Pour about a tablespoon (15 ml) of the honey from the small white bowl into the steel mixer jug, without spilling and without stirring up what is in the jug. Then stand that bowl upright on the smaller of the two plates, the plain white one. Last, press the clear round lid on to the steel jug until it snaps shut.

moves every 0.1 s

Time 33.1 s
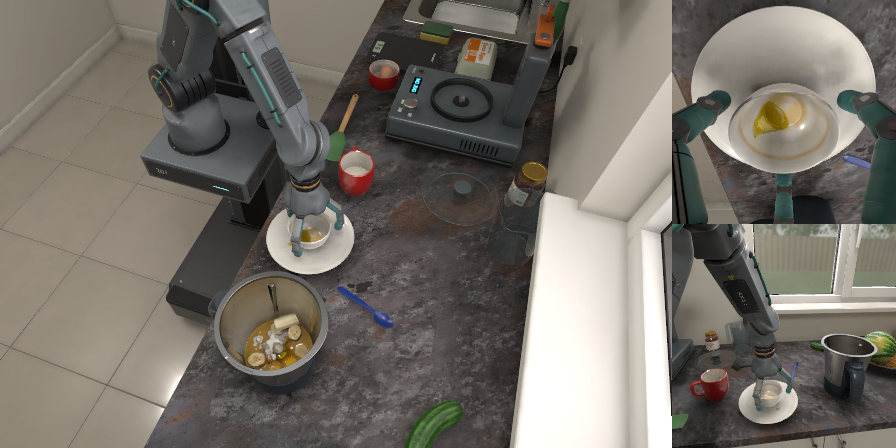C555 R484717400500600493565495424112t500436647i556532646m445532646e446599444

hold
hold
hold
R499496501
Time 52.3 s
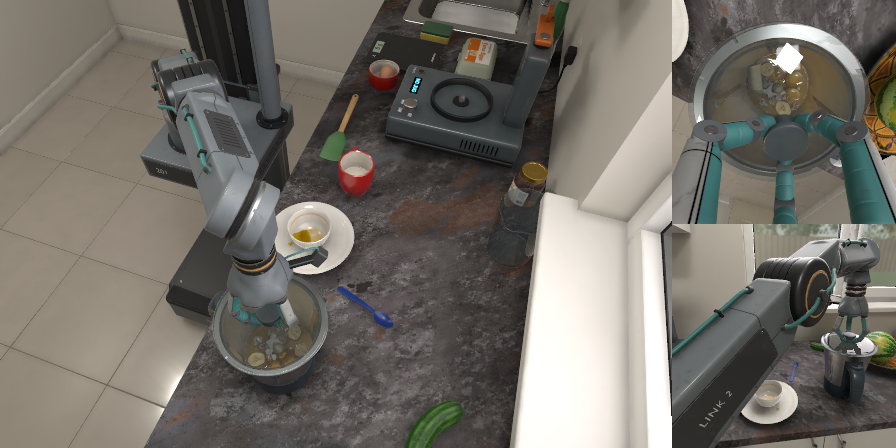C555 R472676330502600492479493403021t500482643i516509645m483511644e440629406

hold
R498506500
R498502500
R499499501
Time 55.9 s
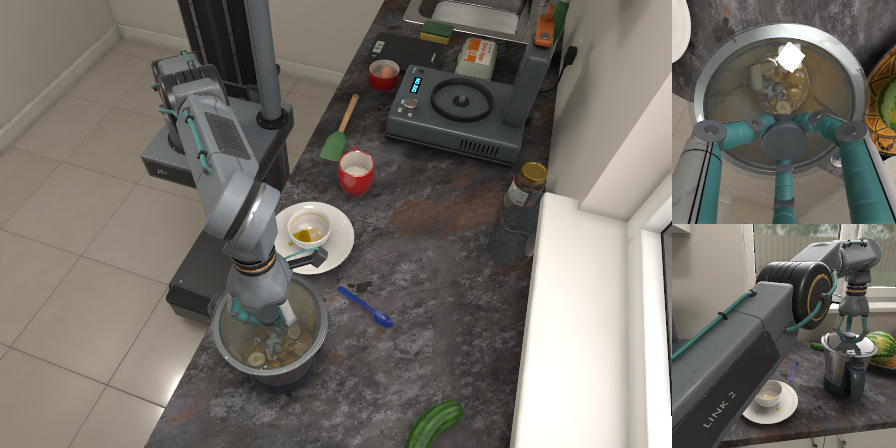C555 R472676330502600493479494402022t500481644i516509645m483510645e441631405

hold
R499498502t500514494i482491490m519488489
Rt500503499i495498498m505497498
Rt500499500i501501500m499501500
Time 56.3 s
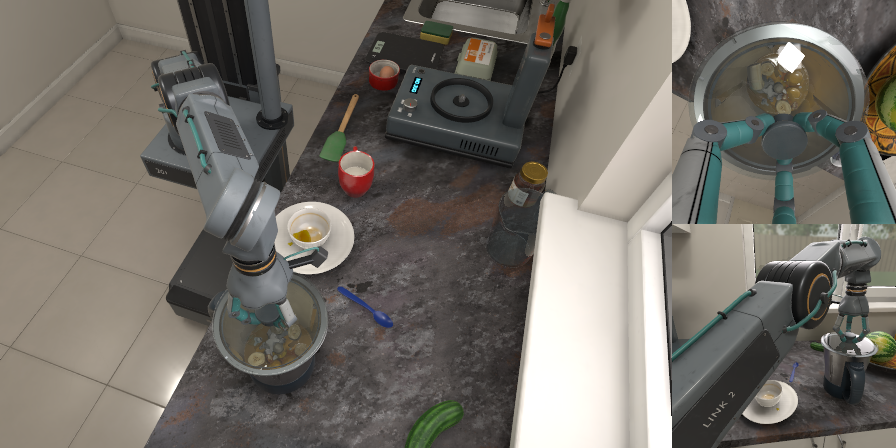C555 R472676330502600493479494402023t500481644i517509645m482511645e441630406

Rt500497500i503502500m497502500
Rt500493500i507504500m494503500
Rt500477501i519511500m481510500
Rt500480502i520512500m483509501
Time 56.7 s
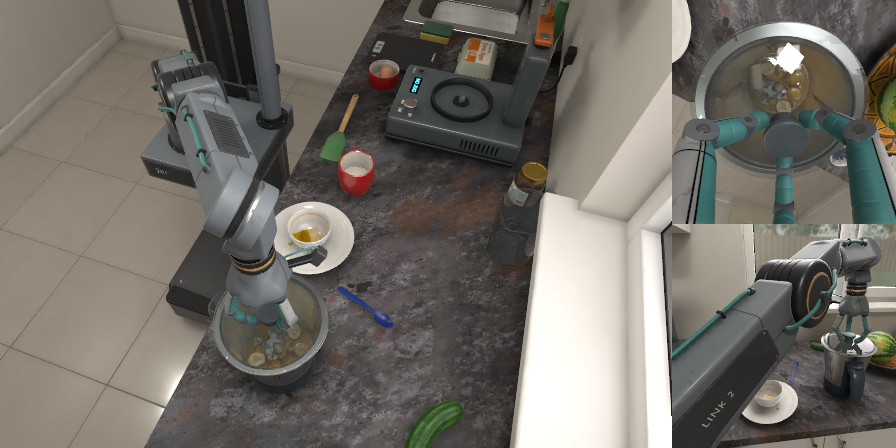C555 R472676330502600493479494402043t500470645i526514646m475515646e440630406

Ri513508501
R500498501t500494501i504503500
R500496501499500499500t500494501
R499491501497500499500i499500500
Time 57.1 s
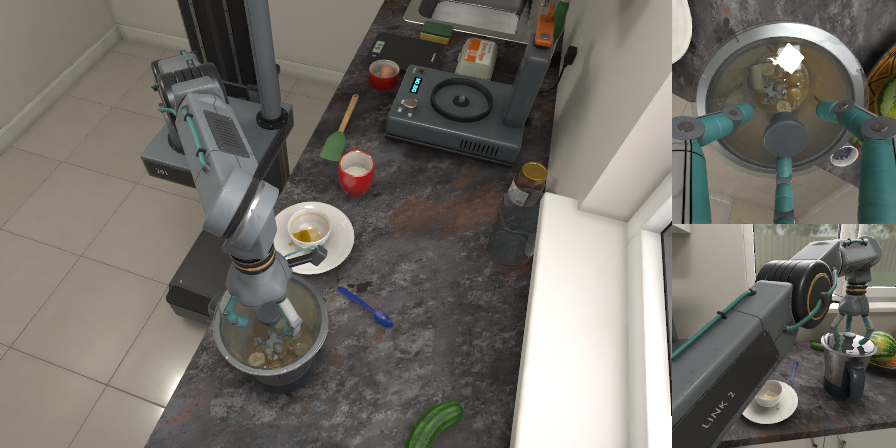C555 R472675330503600493479494402069t500458646i538522646m463521646e441630406

R499483502496500498500t500496501
R497474505494500498500t500500501
R496465508493500497500t500502500
R493458515493500497500
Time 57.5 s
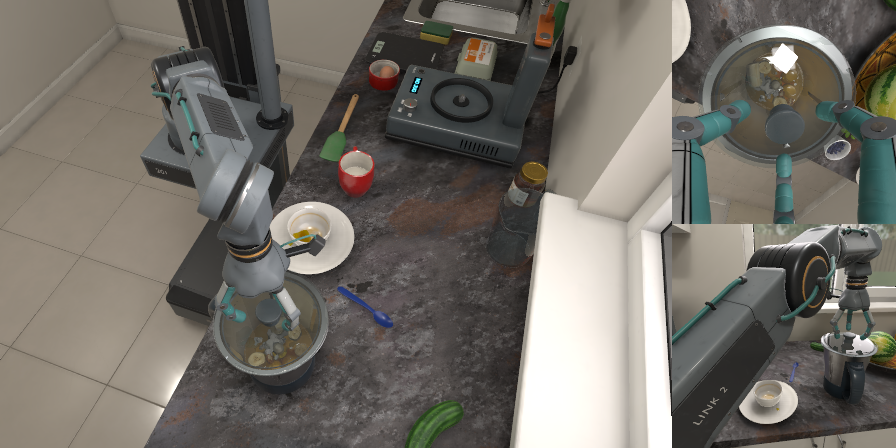C555 R472669331504599488479489403071t500455647i537522646m463521646e439623410

R491453521494500497500
R489452526495500498500
R488454527496500498500
R490462524497500499500
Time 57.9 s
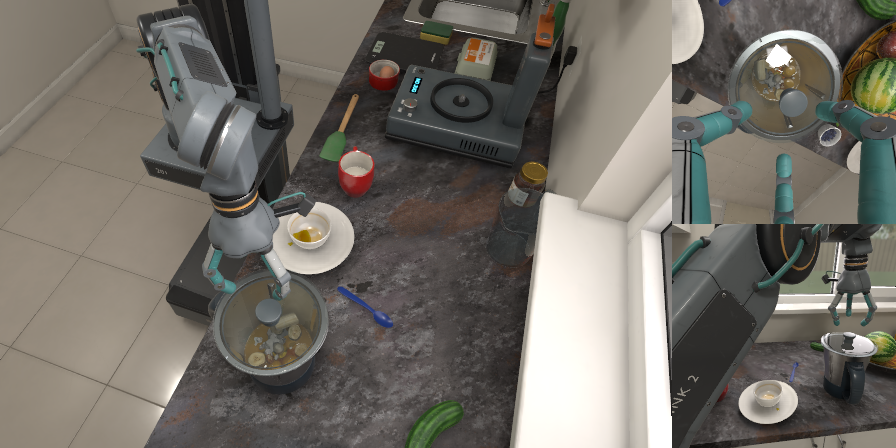C555 R469656337507598482479484404070t500456647i537522646m463521646e435611420

R492472519
R494483512499500500500
hold
hold
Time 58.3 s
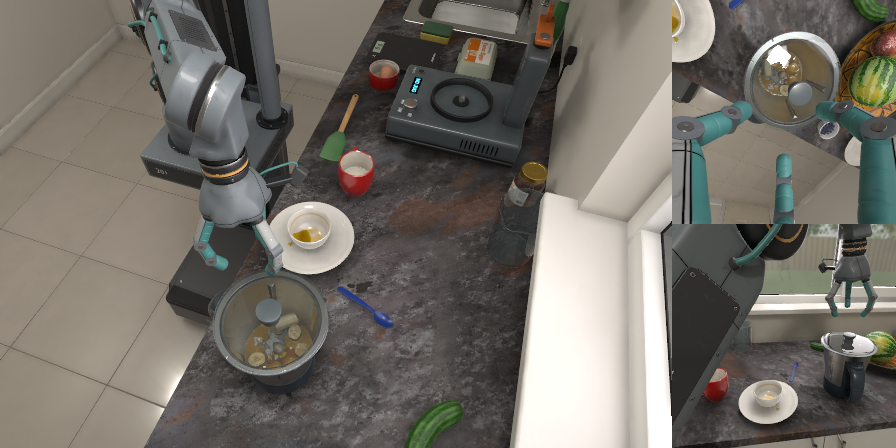C555 R467649342508598480479482404070t500456647i537522646m463521646e433606425

hold
hold
hold
hold
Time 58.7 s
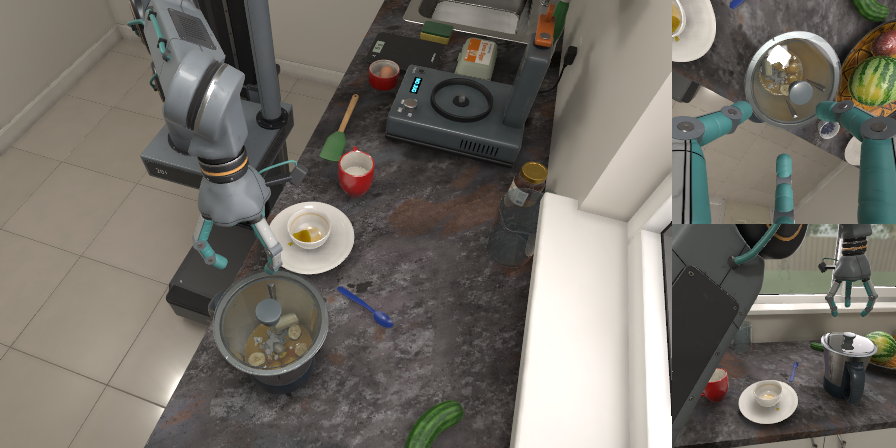C555 R467648342508598480479482404070t500456647i537522646m463521646e433606425

hold
hold
hold
hold
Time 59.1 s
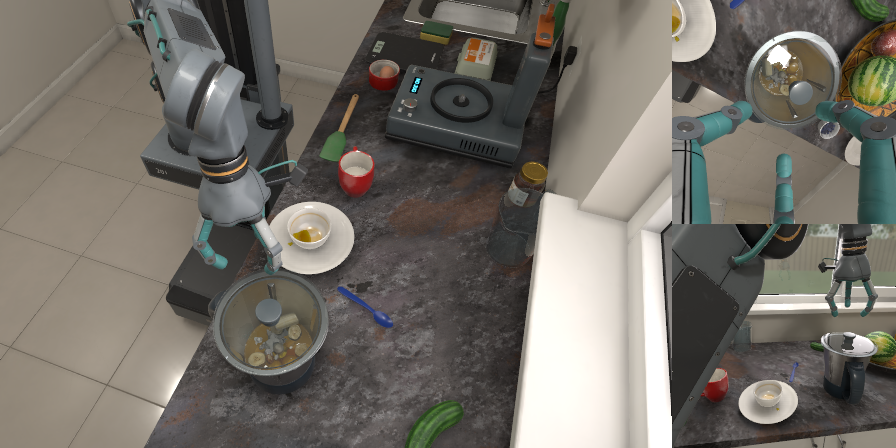C555 R467648342508598480479482404070t500456647i537522646m463521646e433606425

hold
hold
hold
hold
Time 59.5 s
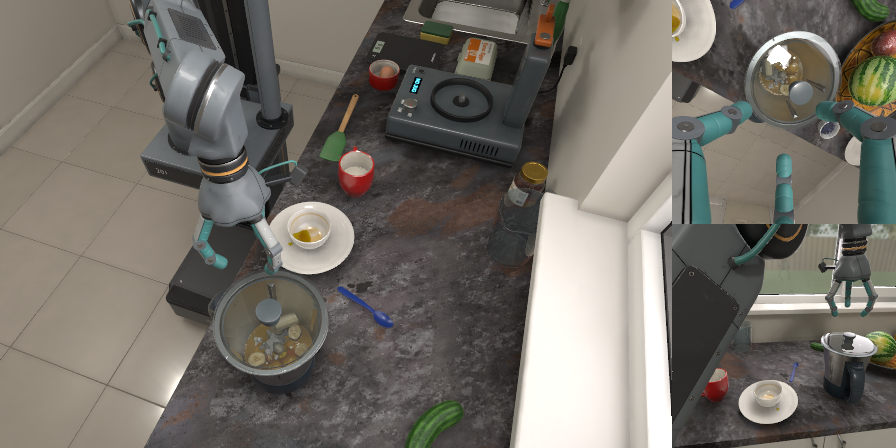C555 R467648342508598480479482404070t500456647i537522646m463521646e433606425

hold
hold
hold
hold
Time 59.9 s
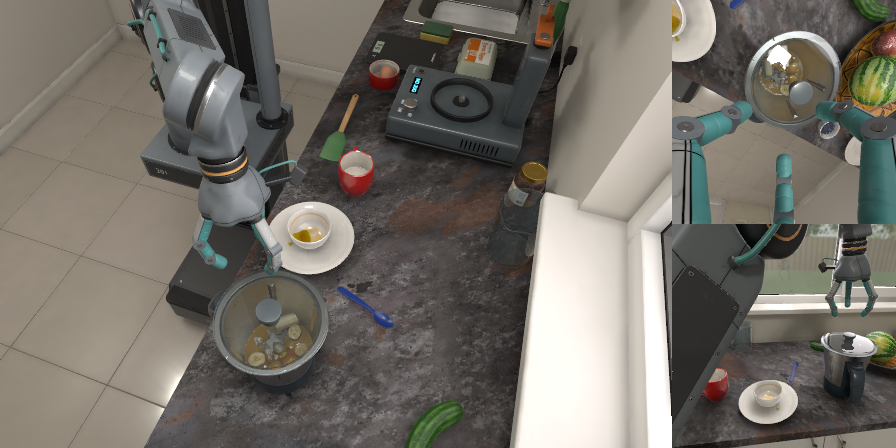C555 R467648342508598480479482404070t500456647i537522646m463521646e433606425

hold
hold
hold
hold
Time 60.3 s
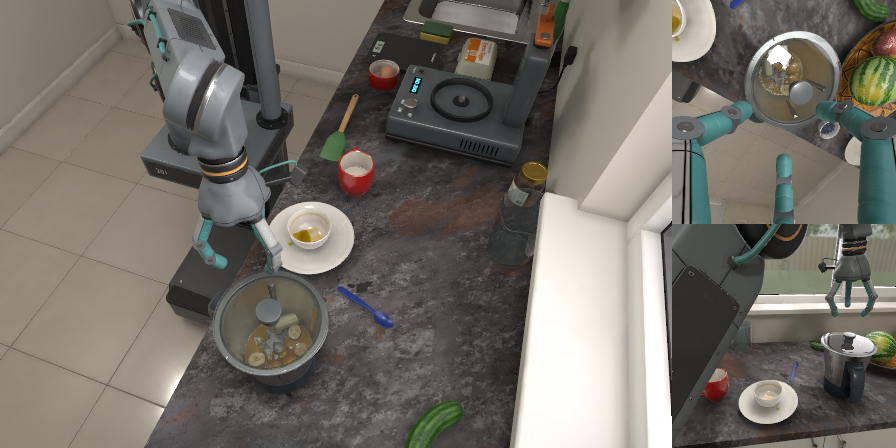C555 R467648342508598480479482404070t500456647i537522646m463521646e433606425

done
